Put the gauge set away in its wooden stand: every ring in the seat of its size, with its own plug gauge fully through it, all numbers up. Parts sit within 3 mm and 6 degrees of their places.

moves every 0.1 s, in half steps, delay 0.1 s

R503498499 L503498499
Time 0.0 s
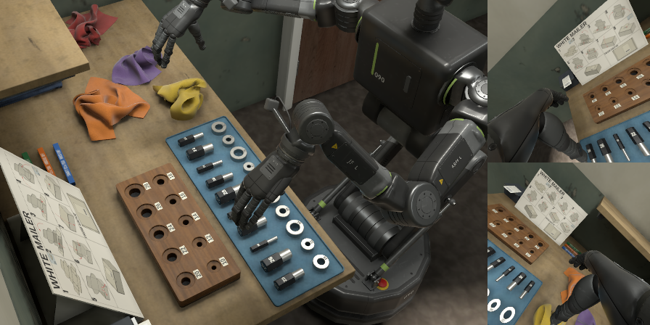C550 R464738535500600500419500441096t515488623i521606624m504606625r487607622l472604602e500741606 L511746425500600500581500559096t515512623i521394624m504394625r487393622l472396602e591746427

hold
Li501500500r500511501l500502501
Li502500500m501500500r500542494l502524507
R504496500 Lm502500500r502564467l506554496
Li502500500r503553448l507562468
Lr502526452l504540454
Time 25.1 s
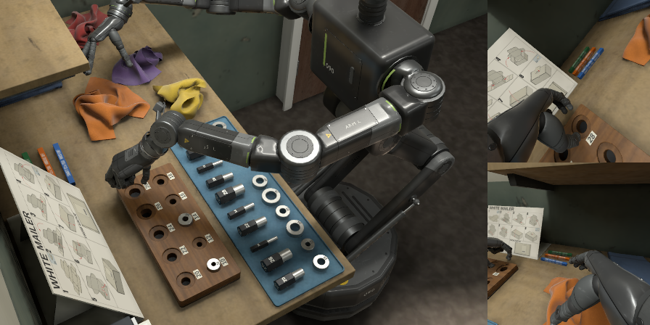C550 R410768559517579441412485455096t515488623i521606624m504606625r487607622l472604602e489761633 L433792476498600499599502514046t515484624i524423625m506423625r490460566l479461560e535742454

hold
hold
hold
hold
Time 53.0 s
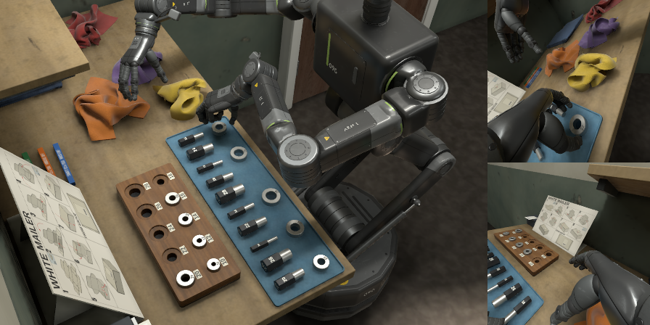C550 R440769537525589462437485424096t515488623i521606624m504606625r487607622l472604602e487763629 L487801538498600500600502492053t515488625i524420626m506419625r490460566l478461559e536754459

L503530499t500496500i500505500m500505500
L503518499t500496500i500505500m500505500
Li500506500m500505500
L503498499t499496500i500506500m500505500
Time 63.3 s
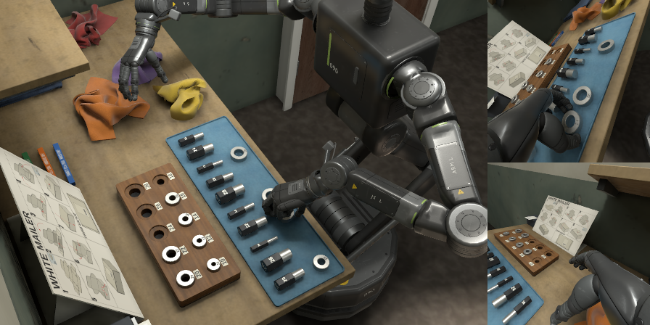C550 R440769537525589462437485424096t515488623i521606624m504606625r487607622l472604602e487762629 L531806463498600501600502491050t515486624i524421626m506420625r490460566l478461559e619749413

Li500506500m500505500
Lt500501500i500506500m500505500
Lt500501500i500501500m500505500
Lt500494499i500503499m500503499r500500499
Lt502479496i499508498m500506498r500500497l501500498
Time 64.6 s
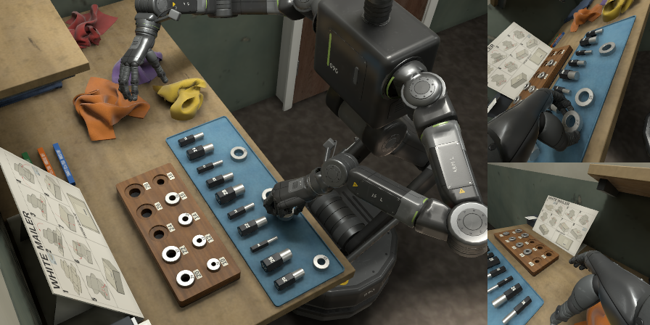C550 R440769537525589462437485424096t515488623i521606624m504606625r487607622l472604602e487762629 L530801463498600501600502491038t515480624i524428625m506427625r490460560l479460554e618747412

L422440482
L394456475e409494496
L379476470r500499499l500499498e399498502
L374492467e397504510
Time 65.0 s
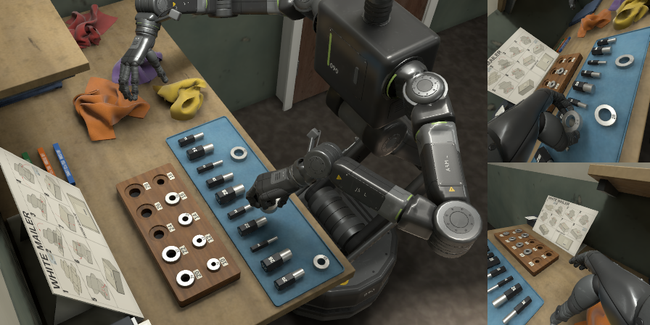C550 R440769537525589462437485424096t515488623i521606624m504606625r487607622l472604602e487763629 L514791459498600501600502491038t515480624i524428625m506427625r490459557l478459552e602745411

L372498466e398508517
L374498467r499499499e399506524
L373498469e400504531
L373498469e399502538
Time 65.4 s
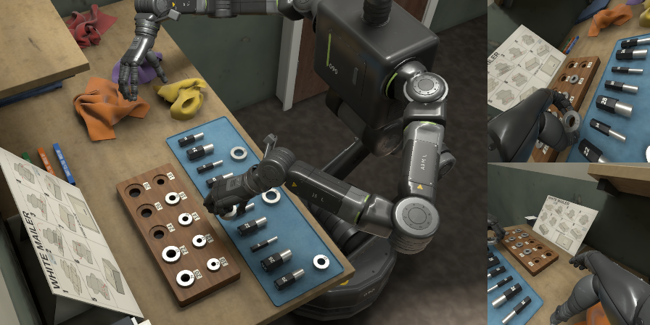C550 R440769537525589462437485424096t515488623i521606624m504606625r487607622l472604602e487762629 L488791452499600501600501491038t515480624i524428625m506427625r490458556l478458551e582747416

L371498468e398500546
L382506469e404502551
L393516472e413504555
L418524476
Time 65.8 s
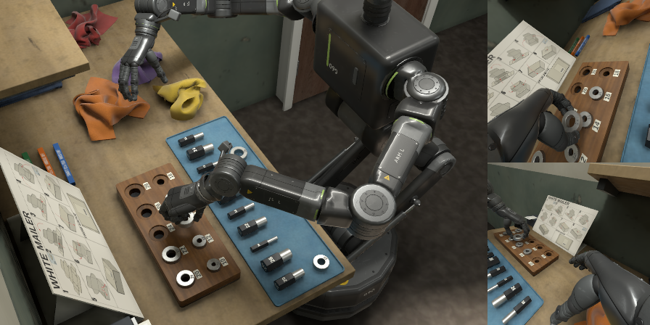C550 R439769537525589462437485424096t515488623i521606624m504606625r487607622l472604602e487762629 L463792446499600501600501491038t515480624i524428625m506427625r490458556l478458551e562747426

L443526484
L469520490
L489510495
hold
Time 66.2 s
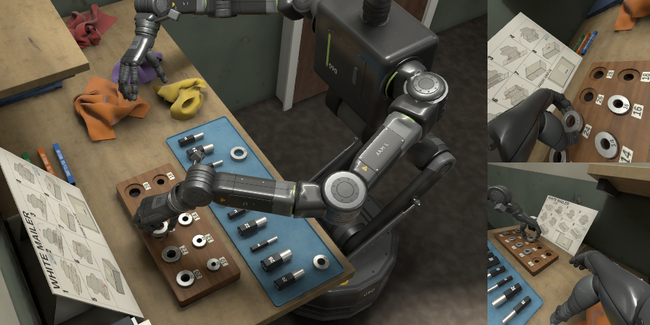C550 R440769537525589462437485424096t515488623i521606624m504606625r487607622l472604602e487762629 L452796444498600501600502491038t515480624i524428625m506427625r490458556l478458551e555748432

hold
hold
hold
L503498499
L503502499
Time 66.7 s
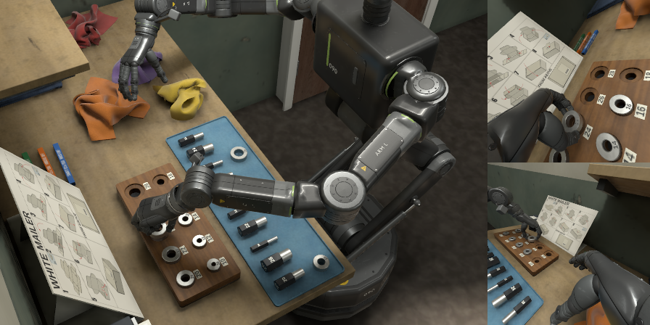C550 R440769537525589462437485424096t515488623i521606624m504606625r487607622l472604602e487762629 L452797444498600501600502491038t515480624i524428625m506427625r490458556l478458551e555748432

L504506497
L504508500
L503508499
L503510499
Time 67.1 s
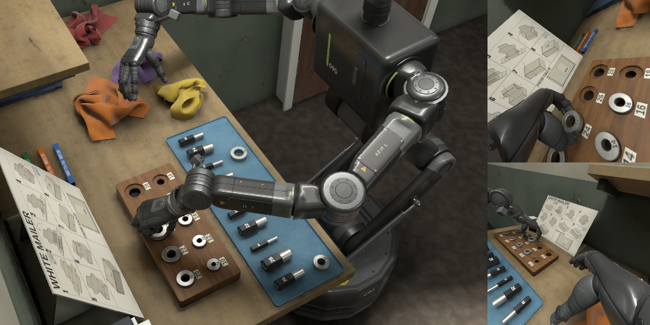C550 R440769537525589462437485424096t515488623i521606624m504606625r487607622l472604602e487762629 L452799444498600501600502491038t515480624i524428625m506427625r490458556l478458551e555749432

L503506499
hold
L503496499
hold
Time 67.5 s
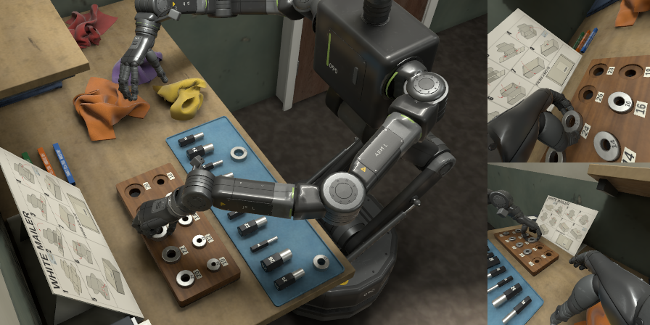C550 R440769537525589462437485424096t515488623i521606624m504606625r487607622l472604602e487762629 L452799444498600501600502491038t515480624i524428625m506427625r490458556l478458551e555750432

hold
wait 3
L503498499500498500500t500484497i499509498m500508498
L503498499500496500500t500499500i500501500m500501500
L503498499500494500500t500501500i500499500m500499500
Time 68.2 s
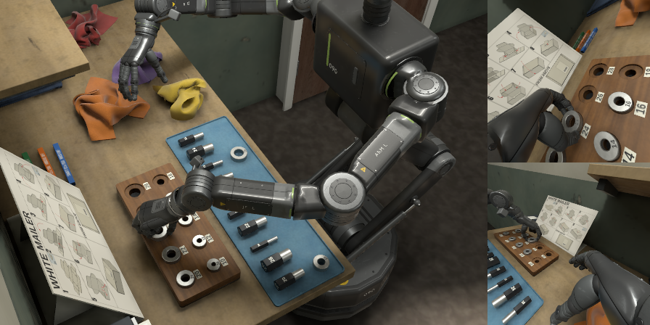C550 R440769537525589462437485424096t515488623i521606624m504606625r487607622l472604602e487762629 L452799443498600501600502492038t515481624i524428625m506427625r490458556l478458551e555750432

L503498499500494500500t500501500i500498500m500498500
L503498499500494500500t500501500i500498500m500498500
L504496500t500502500i500497500m500498500
L509484500t500508500i500492500m500492500r500500503l500501503
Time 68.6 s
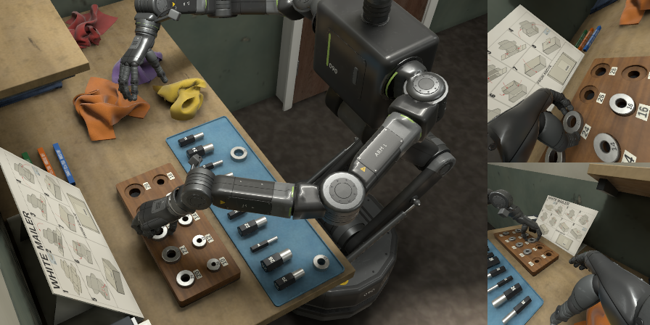C550 R440769537525589462437485424096t515488623i521606624m504606625r487607622l472604602e487762629 L452799443498600500600502496043t515483624i524425626m506425625r490458556l478458551e555749432

L516468499m500494500r500501504
L543460494t500505500r501503505l501502506
L572464489m501499500r500501505l500501504
L603476481t500499500r500500504l500500503
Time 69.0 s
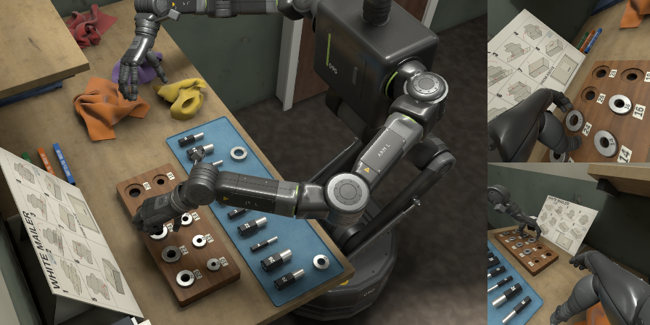C550 R439769537525589462437485424096t515488623i521606624m504606625r487607622l472604602e487762629 L457794443498600500600502496057t515490624i524418626m506418626r490460561l478460555e562747426

L621488479r500499503l500500502
L633498478r500500502e621496443
L633500478500502500500r500500502e623492453
L633500478l501500501e625490463
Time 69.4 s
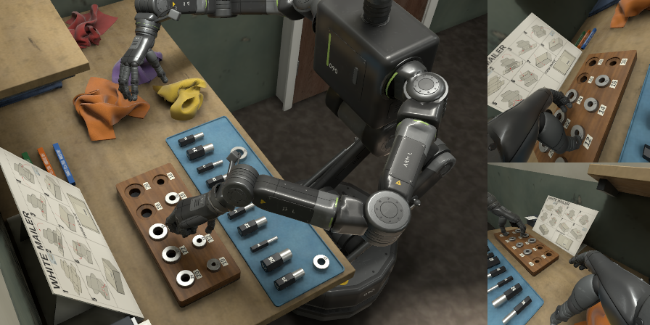C550 R440769537525589462437485424096t515488623i521606624m504606625r487607622l472604602e487762629 L481792439497600500600503496056t515489624i524417626m507418625r490460565l478460558e585747415

L632500480501504498500e624488474
L630500479
L630500479l500501501
L632502480501502498500
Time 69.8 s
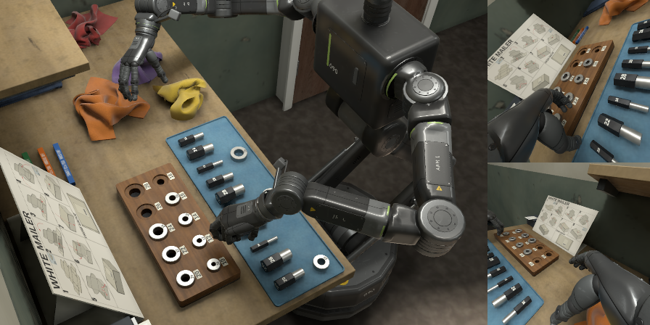C550 R440769537525589462437485424096t515488623i521606624m504606625r487607622l472604602e487762629 L506792434497600500600503494056t515489624i524417626m507418625r490459566l479460559e611744411

L630500479
L630500479501504498500
L628504480
L617512484
